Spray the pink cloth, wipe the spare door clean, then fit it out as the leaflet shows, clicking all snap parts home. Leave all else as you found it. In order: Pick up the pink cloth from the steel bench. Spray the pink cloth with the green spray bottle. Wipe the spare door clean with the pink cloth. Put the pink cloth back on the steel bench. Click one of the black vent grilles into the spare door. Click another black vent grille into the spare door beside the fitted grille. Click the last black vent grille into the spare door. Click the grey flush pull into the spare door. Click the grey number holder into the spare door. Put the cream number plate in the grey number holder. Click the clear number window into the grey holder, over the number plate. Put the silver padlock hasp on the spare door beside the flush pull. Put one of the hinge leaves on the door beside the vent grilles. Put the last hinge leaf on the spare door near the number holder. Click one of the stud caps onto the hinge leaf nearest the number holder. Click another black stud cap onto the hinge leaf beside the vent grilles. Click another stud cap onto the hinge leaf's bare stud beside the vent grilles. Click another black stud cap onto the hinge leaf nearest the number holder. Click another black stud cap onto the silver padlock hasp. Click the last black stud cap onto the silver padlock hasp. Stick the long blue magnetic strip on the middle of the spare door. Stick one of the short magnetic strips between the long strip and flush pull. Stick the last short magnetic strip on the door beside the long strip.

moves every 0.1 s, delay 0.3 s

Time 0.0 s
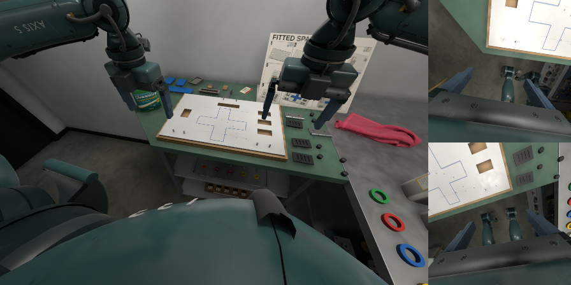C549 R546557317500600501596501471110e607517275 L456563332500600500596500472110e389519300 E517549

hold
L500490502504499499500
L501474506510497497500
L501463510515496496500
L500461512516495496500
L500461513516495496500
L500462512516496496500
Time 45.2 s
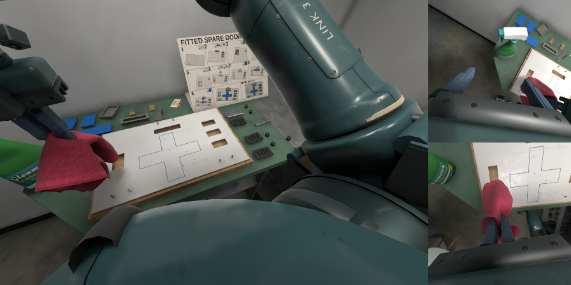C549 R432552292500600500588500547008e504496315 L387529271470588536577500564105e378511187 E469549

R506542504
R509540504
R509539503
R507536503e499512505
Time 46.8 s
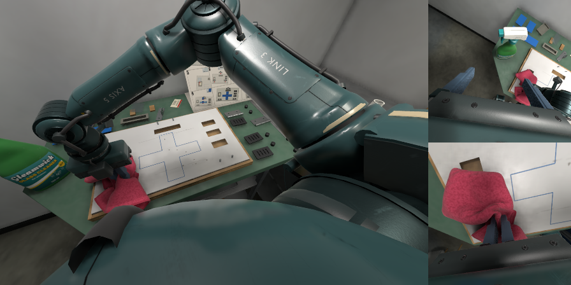C549 R435595297499600500593500538008e502513324 L387529271470588536577500564105e378511188 E469549

R556503512e545487516
R557503514e546489513
R556503517e550493512
R555503520e553497510
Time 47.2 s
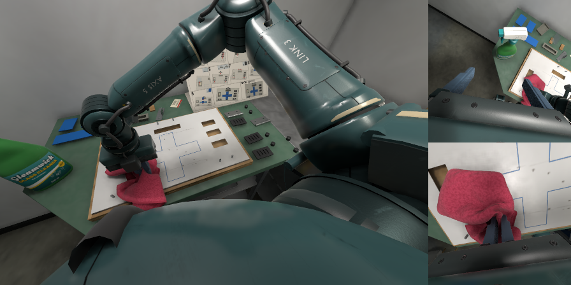C549 R452596302499600501593501538008e515510330 L387529271470588536577500564105e378511188 E469549

R555503521e555499507
R554503521e559504505
R553503523e563515503
R548503525e565525501
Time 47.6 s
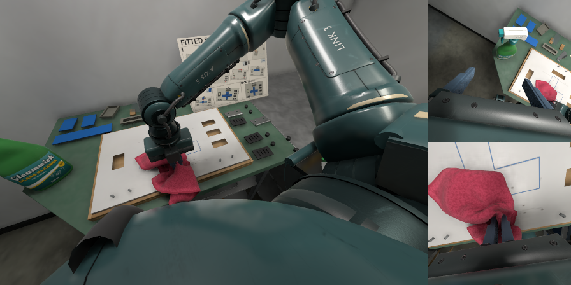C549 R474595309499600501593501538008e536505336 L387529271470588536577500564105e378511188 E469549

R533503525e547525499
R512503520e519515500
R484503506e481502505
R461503491e453496509
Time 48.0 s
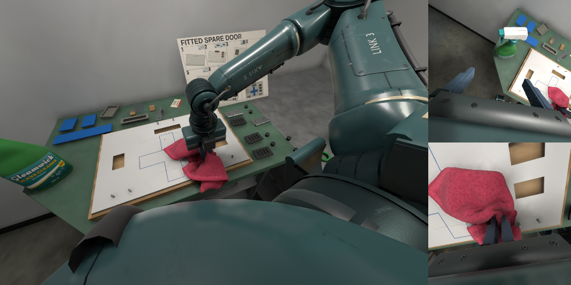C549 R495596319499600500593501538008e562511337 L387529271470588536577500564105e378511188 E469549

R449503482e439494507
R447503479
R447503479
R447503479
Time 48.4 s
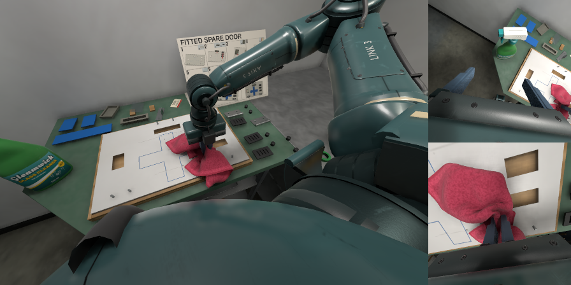C549 R491596322500600501593500538008e558513338 L387529271470588536577501564105e378511188 E469549

R447503479
R447503478
R446503478e448506483
R447503480
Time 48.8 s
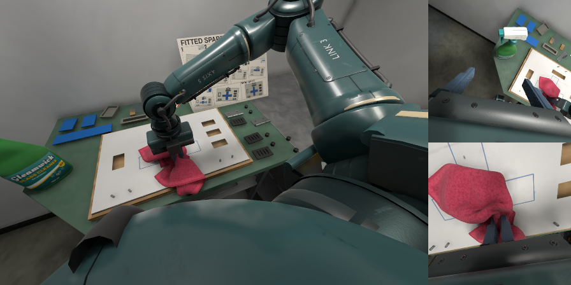C549 R469596313501600501593499538008e533513338 L387529271470588536577501564105e378511188 E469549

R447503484
R452503491
R476503510
R504503528
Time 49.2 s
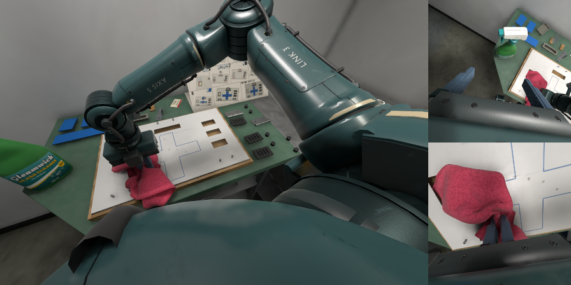C549 R447595304501600501593499537008e512515331 L387529271470588536577501564105e378511188 E469549

R530503533
R546503526e542492521
R553503522e547490519
R554503521
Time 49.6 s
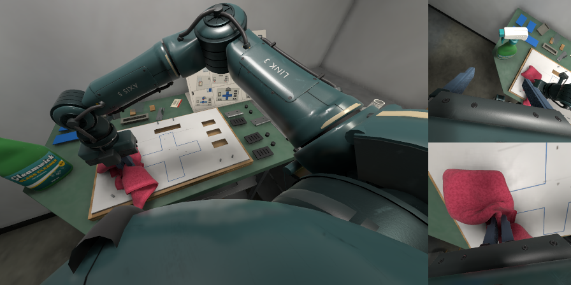C549 R438595309499600500593501538008e509518331 L387529271470588536577500564105e378511188 E469549

R554503521
R554503521
R554503520
R554503521e553498502
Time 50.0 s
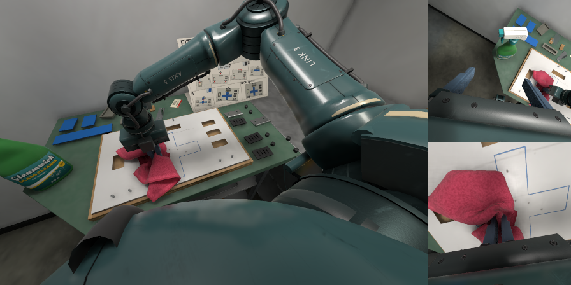C549 R456596317499600501593501538008e525515337 L387529271470588536577500564105e378511188 E469549

R555503521
R553503522
R545503527
R531503531
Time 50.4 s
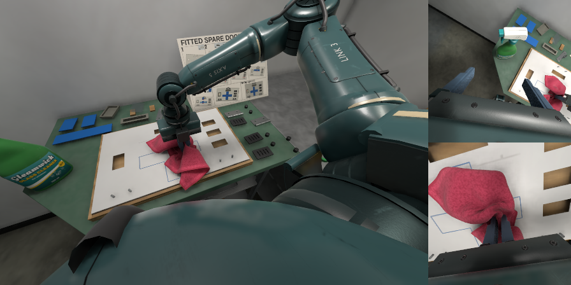C549 R478596326499600501593501538008e548515340 L387529271470588536577500564105e378511188 E469549

R499503522
R469503508e465497507
R451503494e448495508
R447503484e446498505
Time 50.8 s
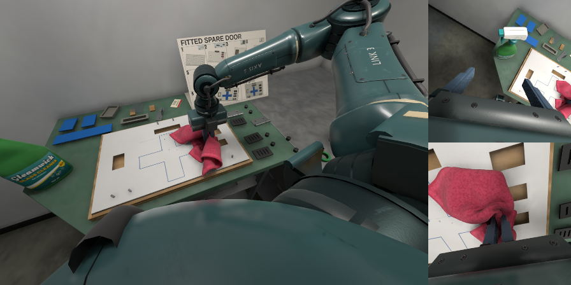C549 R495596337499600501593501538008e567517338 L387529271470588536577500564105e378511188 E469549

R447503479e445500501
R448503479e448503498
R447503479e447503494
R446503479
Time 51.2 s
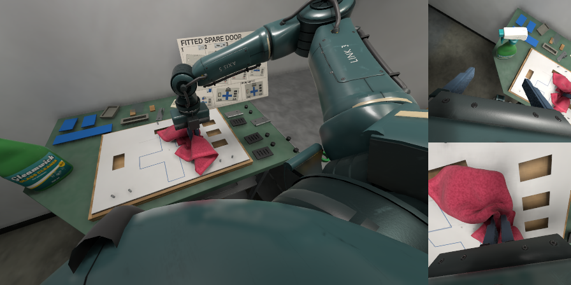C549 R479596336500600501593499537008e549516340 L387529271470588536577501564105e378511188 E469549

R447503479
R447503479
R446503478
R448503481
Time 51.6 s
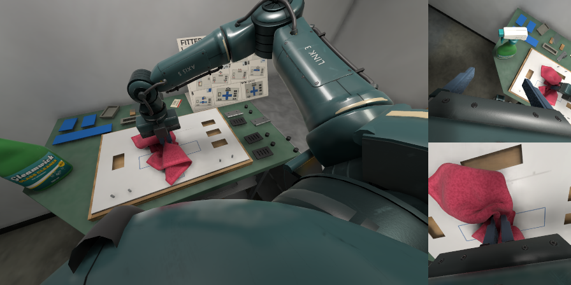C549 R457596327500600501593499537008e527516337 L387529271470588536577501564105e378511188 E469549

R455503497
R468503515
R499503524
R530503526e530493518
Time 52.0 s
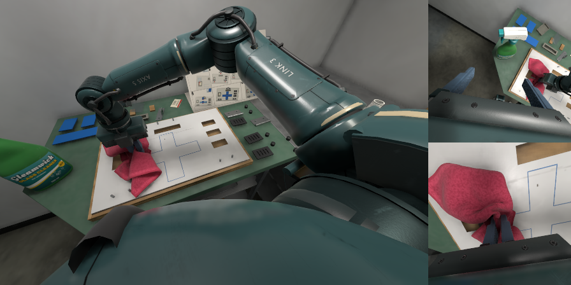C549 R435596319500600501593499537008e506521329 L387529271470588536577501564105e378511188 E469549

R549503525
R553503522
R554503521
R554503521
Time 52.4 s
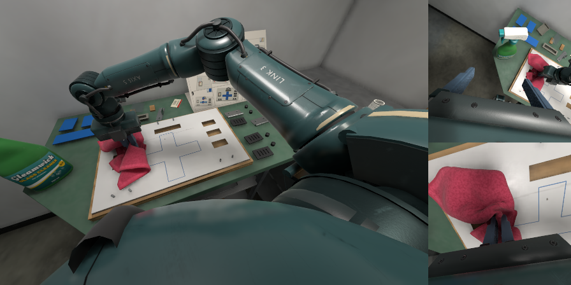C549 R433596327499600501593500538008e506522330 L387529271470588536577500564105e378511188 E469549

R555503521
R554503520e548494507
R554503521
R555503521
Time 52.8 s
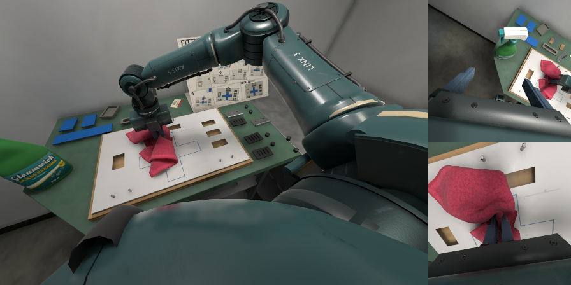C549 R455596336499600501593501538008e527519338 L387529271470588536577500564105e378511188 E469549

R555503521
R549503522
R525503528
R497503530
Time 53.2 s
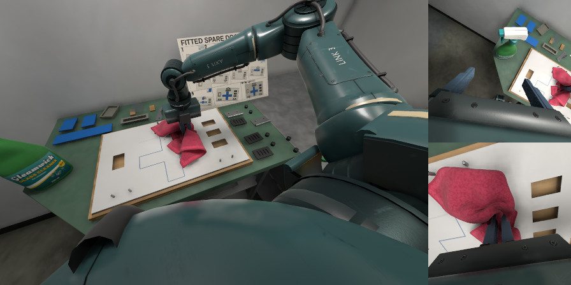C549 R477596345499600501593501538008e549517340 L387529271470588536577500564105e378511188 E469549

R471503514e467500504
R455503493
R448503481
R447503479
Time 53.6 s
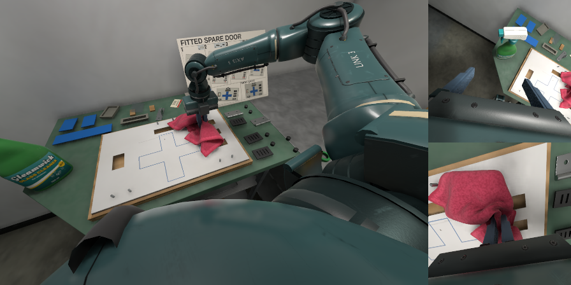C549 R485596357500600500593500537008e553519341 L387529271470588536577500564105e378511188 E469549

R446503479
R446503478
R447503478e450505488
R447503479e450506484
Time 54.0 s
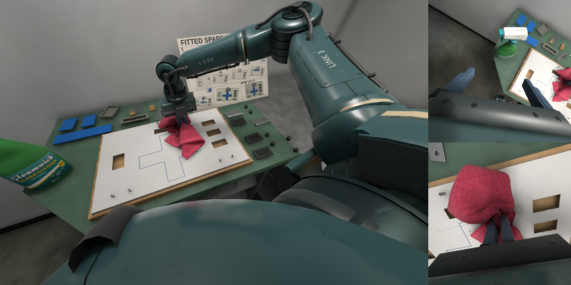C549 R467595351500600501593499537008e538519340 L387529271470588536577501564105e378511188 E469549

R447503479e450508480
R447503478
R447503478
R450503480
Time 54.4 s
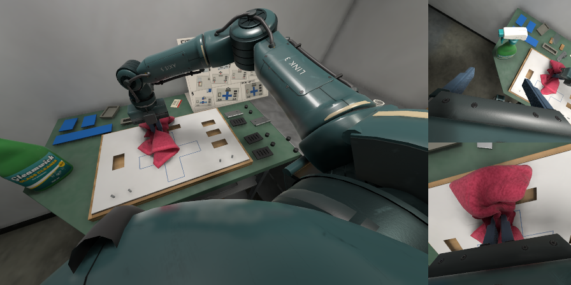C549 R445596342500600501593499537008e517522335 L387529271470588536577501564105e378511188 E469549

R468503486
R487503494
hold
hold
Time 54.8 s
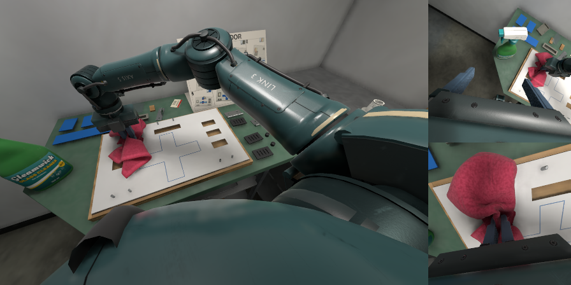C549 R422596332500600500593500537008e494528321 L387529271470588536577501564105e378511188 E469549

hold
R500483500
R500464500
R500452500
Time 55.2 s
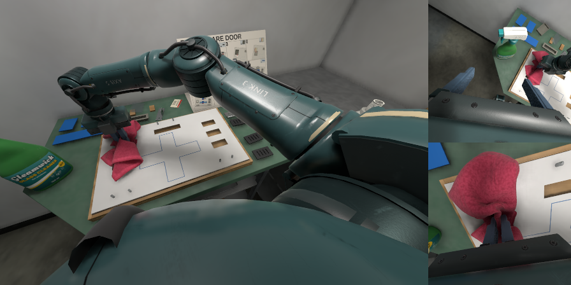C549 R420596332500600501593500537008e494528321 L387529271470588536577500564105e378511188 E469549

R503453501500501500500
R519462508501507500500
R536473515502513500500
R548481520502516501500e548474524
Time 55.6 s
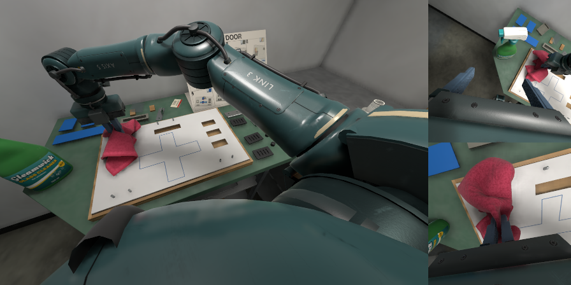C549 R421583332500600500593500537008e495522321 L387529271470588536577500564105e378511187 E469549

R551487521501517500500
R553491522501518500500
R553493522502517500500
R553494522502517500500
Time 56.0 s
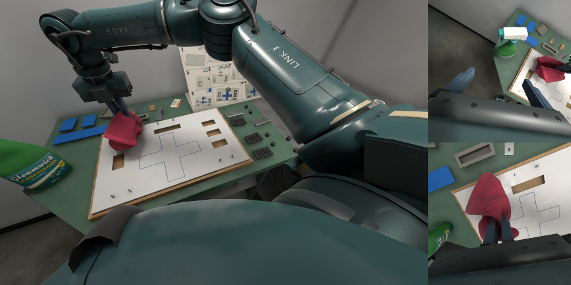C549 R433570337499600503597500524008e508511328 L387529271470588536577500564105e378511187 E469549

R553494522502517499500e547490506
R553495523502517499500e546491503
R553495522502517499500
R554496522502517499500
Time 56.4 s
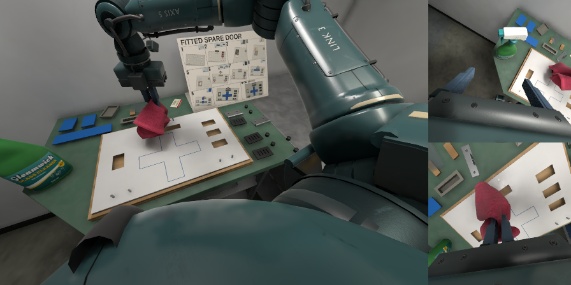C549 R458567348499600506600501496008e535505335 L387529271470588536577500564105e378511187 E469549

R553496522502517499500
R552497522502517499500
R553497521502517498500e539501493
R553497521502517498500e537502491
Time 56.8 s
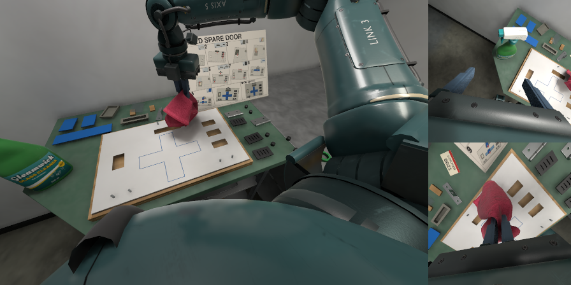C549 R478565356501600509597501475008e550504335 L387529271470588536577500564105e378511187 E469549

R553497522502517498500e535505491
R553498522502517498500e533508491
R553498522502517498500
R553498521502517498500e530517492
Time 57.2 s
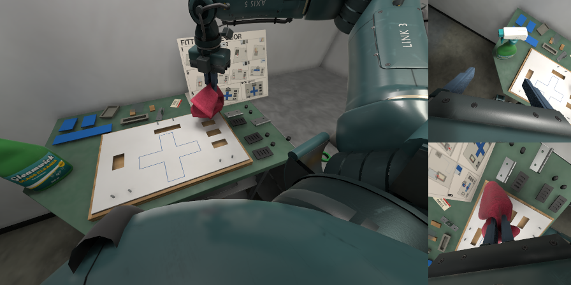C549 R500563366505599511588501452008e568505333 L387529271470588536577500564105e378511187 E469549

R554499521502517498500
R554500521501517498500
R554499522501517498500
R553499521502517498500
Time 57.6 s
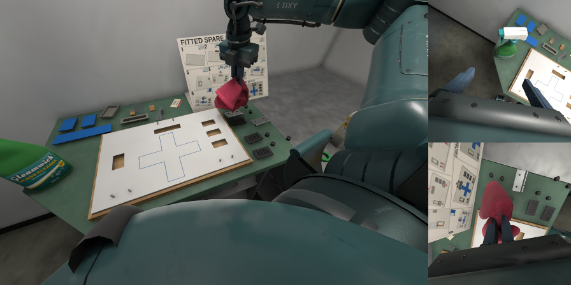C549 R523562375510599512574501433008e581510329 L387529271470588536577500564105e378511188 E469549

R553500521502517497500
R553500521501517497500e509504495
R553501521501516497500e506502496
R553501521502516498500
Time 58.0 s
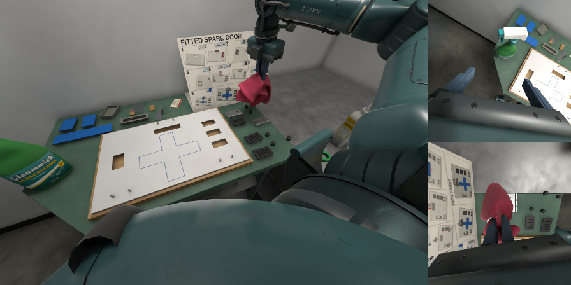C549 R549562385515598510553501415008e592516325 L387529271470588536577500564105e378511188 E469549

R553503521501517498500
R552504521501517497500
R552506521501517497500
R550511520501516497500
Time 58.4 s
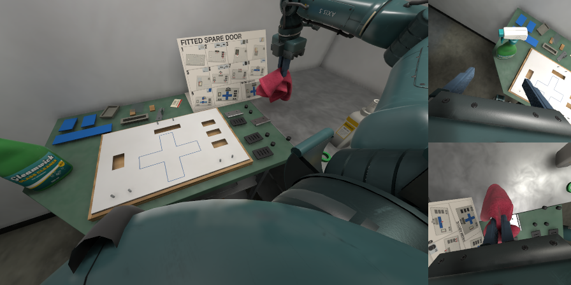C549 R571563395520598507531501405008e594518324 L387529271470588536577500564105e378511188 E469549

R545515518501515497500
R527511512501510497500
R509504505
hold
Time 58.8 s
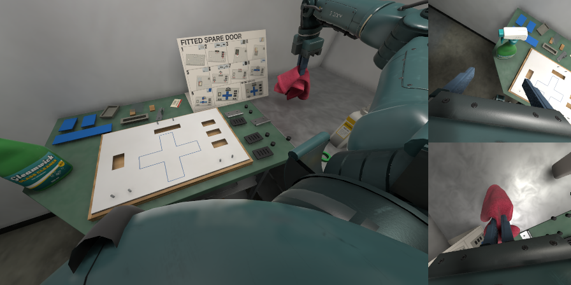C549 R593566403524597502507500400008e589520329 L387529271470588536577500564105e378511188 E469549

hold
hold
R500500500500501500500
hold
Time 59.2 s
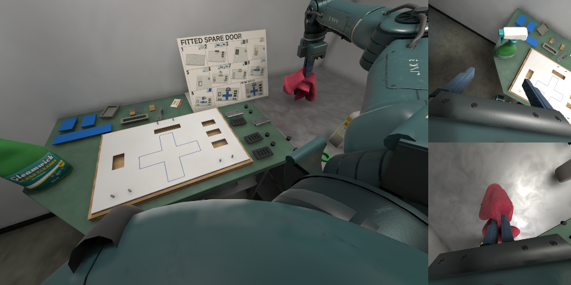C549 R598568405526596501502501400008e587520330 L387529271470588536577500564105e378511188 E469549

hold
hold
hold
hold
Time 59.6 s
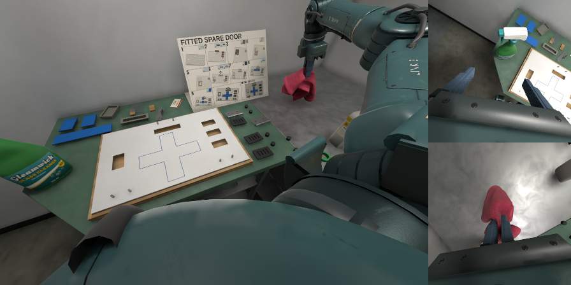C549 R598568405526596501502501400008e587520330 L387529271470588536577500564105e378511188 E469549

hold
hold
hold
hold
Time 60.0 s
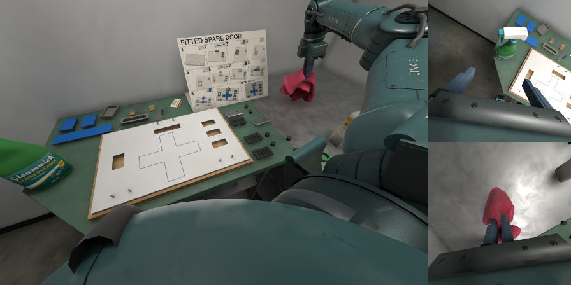C549 R598568405526596501502501400008e587520330 L387529271470588536577500564105e378511188 E469549

hold
hold
hold
hold
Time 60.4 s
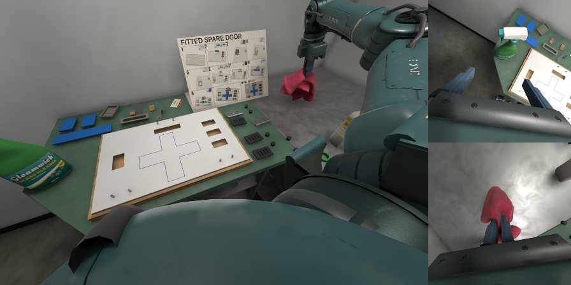C549 R598568405526596501502501400008e587520330 L387529271470588536577500564105e378511188 E469549

hold
hold
hold
hold
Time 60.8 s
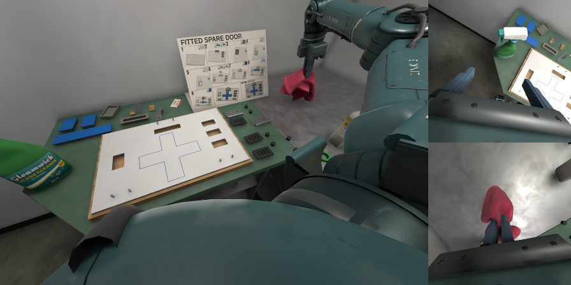C549 R598568405526596501502501400008e587520330 L387529271470588536577500564105e378511188 E469549

hold
hold
hold
hold
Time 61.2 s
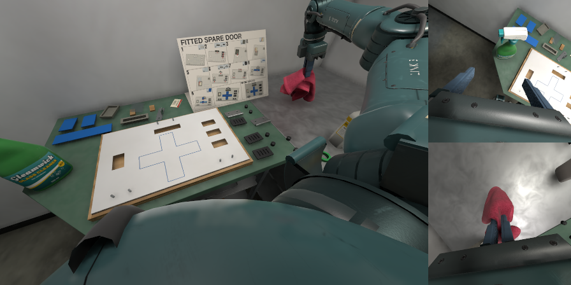C549 R598568405526596501502501400008e587520330 L387529271470588536577500564105e378511188 E469549

hold
hold
hold
hold
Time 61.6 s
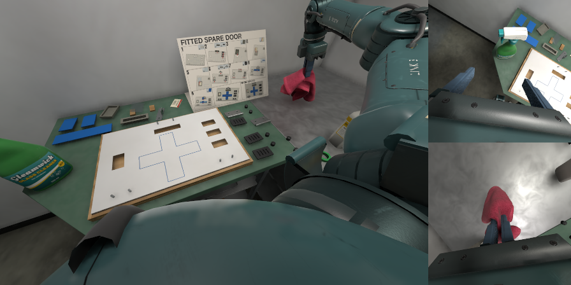C549 R598568405526596501502501400008e587520330 L387529271470588536577500564105e378511188 E469549

hold
hold
R500517500e503510502
R500534500e506519501
